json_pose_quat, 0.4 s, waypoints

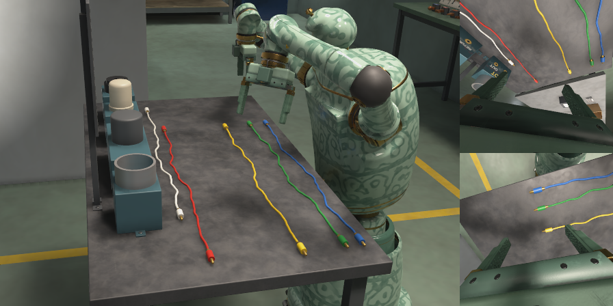R 359 -298 177, 0 0 -100, 1 100 0, 110. L 463 265 254, 28 30 -91, -72 69 1, 110. Base. Camera 859 1548 754, -22 -88 -41, -97 23 3
{"right": {"position": [0.359, -0.298, 0.177], "rotation": [0.002, 0.003, 1.000, 0.000], "gripper": 0.110}, "left": {"position": [0.463, 0.265, 0.254], "rotation": [0.191, -0.384, 0.899, 0.084], "gripper": 0.110}, "base": [0.000, 0.000, 0.000]}

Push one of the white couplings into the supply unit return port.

{"right": {"position": [0.405, -0.319, 0.157], "rotation": [0.032, 0.117, 0.993, -0.006], "gripper": 0.098}, "left": {"position": [0.494, 0.268, 0.224], "rotation": [0.184, -0.437, 0.875, 0.096], "gripper": 0.094}}
